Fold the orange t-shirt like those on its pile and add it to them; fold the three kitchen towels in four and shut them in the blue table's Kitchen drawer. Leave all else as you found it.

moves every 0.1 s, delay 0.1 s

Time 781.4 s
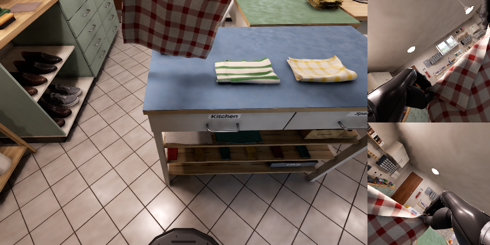C552 R544495398481565574484424563000t516538625i522551626m503549626r487547622l472549609e596513287 L471508397518570569482571432000t517457622i521442625m504443624r488446622l472444610e412536302 E500546

R506503515e491506509 L505505514501496500500
R504503508500499500500 L503505508501497500500
R501509501 L502511502500498500500
R500519498499499500500 L500519498
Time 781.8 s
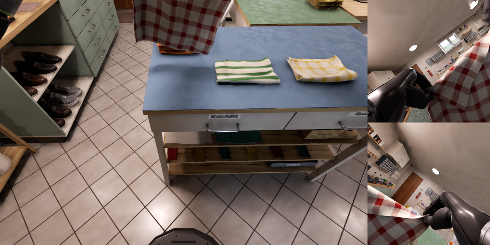C552 R547497404480565574483424562000t516538625i522551626m503549626r487547622l472549609e594515289 L473510402515569570485572432000t517457622i521442625m504443624r488446622l472444610e415537303 E500546

R500531496498500499500 L499528496499500500500
R500540495497500499500 L499536494499500500500
R499549492497500499500e518517496 L500543493e485524497
R500552491e518519497 L499546491499500500500
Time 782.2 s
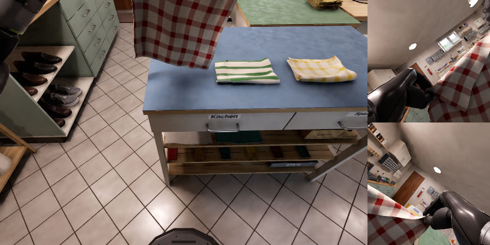C552 R547510403481567572482425564000t516538625i522551626m503549626r487547622l472549609e600521288 L473522401515570569486571431000t517457622i521442625m504443624r488446622l472444610e411545303 E500546

R499550490498500500500 L499543490498500501500
R499547489497500500500 L499540489
R499543486497500499500 L499535487
R499539482497500499500 L499532484499500500500
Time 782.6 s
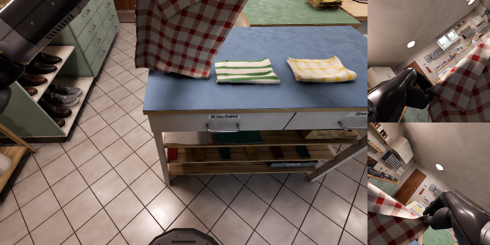C552 R547529399481569570482428567000t516538625i522551626m503549626r487547622l472549609e607530287 L473539398514572568485570430000t517457622i521442625m504443624r488446622l472444610e405554301 E500546

R499536476 L499528479
R499535471498500499500 L499528474498500500500
R499535467498500499500e519518485 L499527470
R499533464498500499500e518516484 L499525468
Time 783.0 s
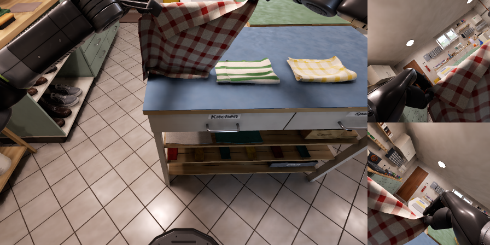C552 R547544390482571568481429568000t516538625i522551626m503549626r487547622l472549609e614538282 L473551389514573567485569429000t517457622i521442625m504443624r488446622l472444610e400562297 E500546

R499533463497500500500e518515482 L500524467e485513488
R499531463 L500523466498500500500
R499527465498500499500 L499520466
R499527466498499499500 L499521467498501501500
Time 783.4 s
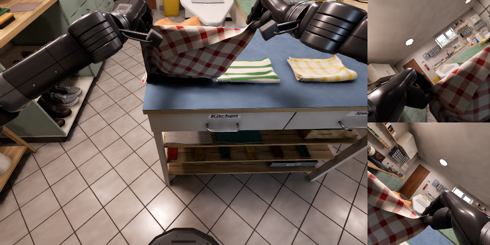C552 R546557376482573566482431570000t516538625i522551626m503549626r487547622l472549609e621545275 L473561377514573566485568428000t517457622i521442625m504443624r488446622l472444610e394567292 E500546

R499523470498499499500 L499517469
R500523471 L499516470499500501500
R499521473 L499515470498500500500e491507490
R500520473 L499515470e491505490
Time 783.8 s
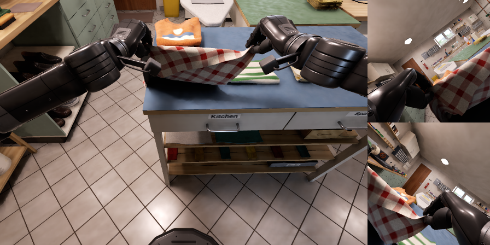C552 R546567365482574565480433571000t516538625i522551626m503549626r487547622l472549609e625550269 L473568365513574566485567427000t517457622i521442625m504443624r488446622l472444610e390571288 E500546

R499519474 L500513470e492505491
R500519474 L500513470499500501500e493506492
R499517476 L499511470e494506492
R500515476 L499510470498500500500e494505492
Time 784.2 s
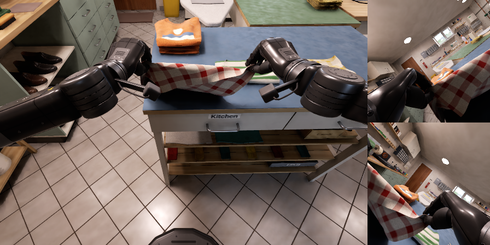C552 R546574355482574565480433571000t516538625i522551626m503549626r487547622l472549609e628553264 L473573354513575564484566426000t517457622i521442625m504443624r488446622l472444610e387573285 E500546

R500513477 L499509470e495506492
R500511478 L499507472499500500500e496504494
R500507486 L500505481
L499501491
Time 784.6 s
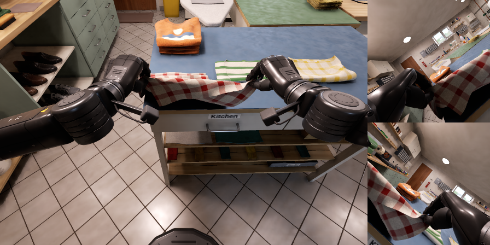C552 R546579347482574565480433571000t516538625i522551626m503549626r487547622l472549609e630555260 L472577343513576563484565425000t517457622i521442625m504443624r488446622l472444610e385575282 E500546

R500499499
L499499500
hold
hold
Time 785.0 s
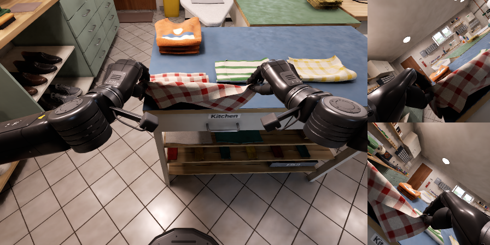C552 R547580346482574565480433572000t516538625i522551626m503549626r487547622l472549609e630555260 L473577342513576563484565425000t517457622i521442625m504443624r488446622l472444610e385575282 E500546

hold
hold
hold
hold
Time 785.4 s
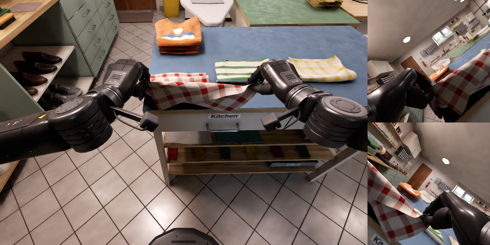C552 R547580346482574565480433572000t516538625i522551626m503549626r487547622l472549609e630555260 L473577342513576563484565425000t517457622i521442625m504443624r488446622l472444610e385575282 E500546

hold
hold
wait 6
R500508500 L499508500499500500500
R500517501 L499517500
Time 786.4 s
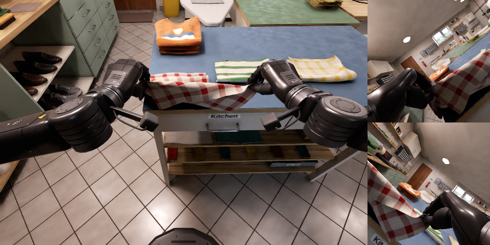C552 R547580346482574565480433571000t516538625i522551626m503549626r487547622l472549609e630555260 L473577342513576563484565425000t517457622i521442625m504443624r488446622l472444610e385575282 E500546

R500523502e497506504 L500524501
R499522502 L500524501499500500500
R499522502 L500524501
R499523501 L499524501499500500500
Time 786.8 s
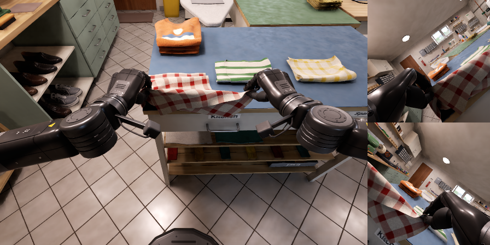C552 R547589347482574565480433571000t516538625i522551626m503549626r487547622l472549609e629558261 L473587343513578562484563424000t517457622i521442625m504443624r488446622l472444610e385580279 E500546

R500522502 L499523501
R500522502 L499523501499500501500e500507495
R500522502 L500523501e500507496
R500520501 L500522501499500500500
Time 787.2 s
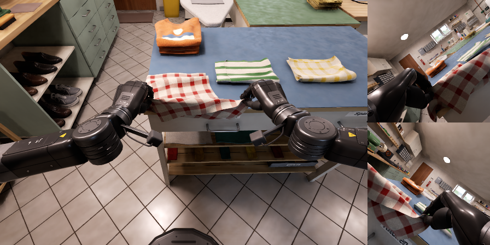C552 R547598348482574565480433572000t516538625i522551626m503549626r487547622l472549609e628563263 L472596344512578561484562423000t517457622i521442625m504443624r488446622l472444610e385584277 E500546

R500513500 L500515500
R500505500
hold
hold
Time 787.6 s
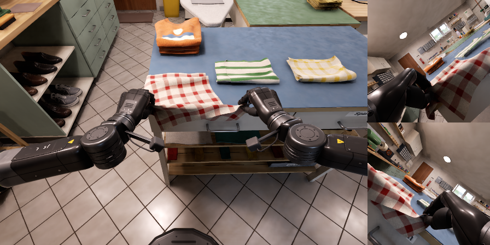C552 R547603349482574565480433571000t516538625i522551626m503549626r487547622l472549609e628564263 L473601344513579560484562423000t517457622i521442625m504443624r488446622l472444610e385586276 E500546

hold
hold
hold
hold
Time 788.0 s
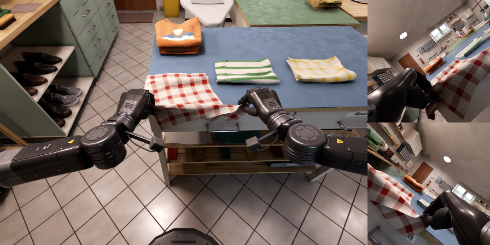C552 R547603349482574565480433572000t516538625i522551626m503549626r487547622l472549609e628564263 L473601344513579560484562423000t517457622i521442625m504443624r488446622l472444610e385586276 E500546

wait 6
R499500500 L500500508497500501500
R499501500 L501501517495500501500
R499502501 L502501524493500501500
R499502501 L502501524493500501500
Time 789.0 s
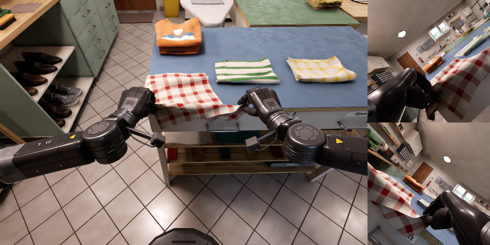C552 R546603349482574565480433572000t516538625i522551626m503549626r487547622l472549609e627565264 L473602348512581557483558420000t517457622i521442625m504443624r488446622l472444610e387584279 E500546

R498502501 L502500523493500502500
R498501500 L501501522493500502500e508489514
R499501500 L501501522493500501500
R499501500 L501501523493500501500
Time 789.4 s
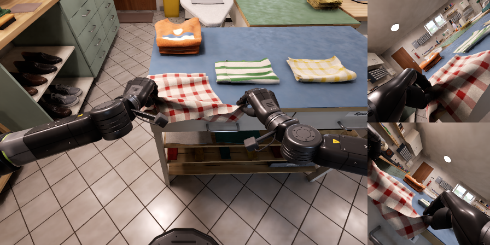C552 R546604349482574565480433572000t516538625i522551626m503549626r487547622l472549609e627565264 L474603357510587548482549415000t517457622i521442625m504443624r488446622l472444610e390581285 E500546

R499502501 L502501523493500501500
R498502501 L502501523493500502500
L502501523493500501500
R498501500 L501501522493500501500
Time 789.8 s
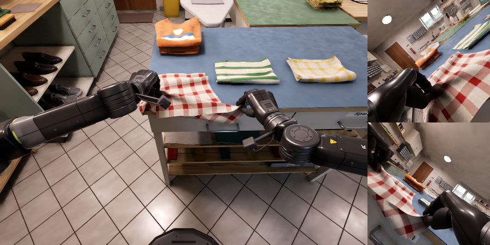C552 R546606350482574565480433572000t516538625i522551626m503549626r487547622l472549609e626566265 L474605366508592539481540410000t517457622i521442625m504443624r488446622l472444610e395578290 E500546

R498501500 L501501523493500501500
R498502500 L502502522493500502500e514489514
R499502501 L501501523494500502500
R499502501 L501501521494500501500
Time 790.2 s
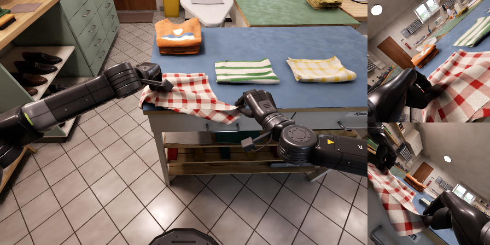C552 R545606350482574565480433572000t516538625i522551626m503549626r487547622l472549609e626567265 L475606375506595530480531407000t517457622i521442625m504443624r488446622l472444610e401574295 E500546

L501500514496500500500
hold
hold
hold
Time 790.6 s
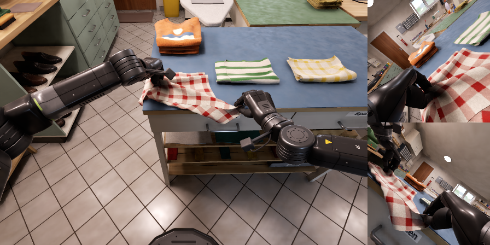C552 R545607351482574565480433572000t516538625i522551626m503549626r487547622l472549609e626567266 L476606379506597525480526405000t517457622i521442625m504442624r488446622l472444610e404573297 E500546

hold
hold
hold
hold
